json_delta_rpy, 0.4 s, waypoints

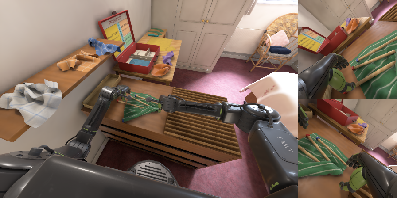R 499 27 759, 3 16 -99, 100 2 4, 60, tips 15 9 124, 21 84 125, 4 84 125, -13 84 122, -28 87 110. L 536 277 768, 19 6 -98, -98 9 -18, 58, tips 15 -11 125, 21 -83 125, 4 -83 125, -13 -84 121, -27 -86 109. Base. Head 12 50. Camera 98 17 1315, 63 13 -77, 21 -98 0

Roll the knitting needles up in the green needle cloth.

{"right": {"position": {"x": -8.7, "y": -0.9, "z": 18.3}, "rotation": {"roll": -2.6, "pitch": -1.2, "yaw": -1.7}, "thumb": {"thumb_x": 0.2, "thumb_y": 0.6, "thumb_z": 0.0}, "index": {"index_x": 0.0, "index_y": 0.2, "index_z": 0.0}, "middle": {"middle_x": 0.0, "middle_y": -0.1, "middle_z": 0.0}, "ring": {"ring_x": 0.0, "ring_y": 0.2, "ring_z": 0.0}, "little": {"little_x": 0.1, "little_y": 0.0, "little_z": 0.0}}, "left": {"position": {"x": 3.3, "y": -3.3, "z": 1.5}, "rotation": {"roll": -0.6, "pitch": 0.4, "yaw": 0.0}, "grip": 0.62, "thumb": {"thumb_x": 0.1, "thumb_y": 0.1, "thumb_z": 0.0}, "index": {"index_x": 0.0, "index_y": -0.8, "index_z": 0.0}, "middle": {"middle_x": 0.0, "middle_y": -1.0, "middle_z": 0.0}, "ring": {"ring_x": 0.0, "ring_y": -0.8, "ring_z": 0.0}, "little": {"little_x": 0.0, "little_y": -0.6, "little_z": 0.0}}, "base": {"forward": 0.1, "left": 0.0, "turn_left": 0.0}, "head": {"pan": -0.1, "tilt": 0.0}}
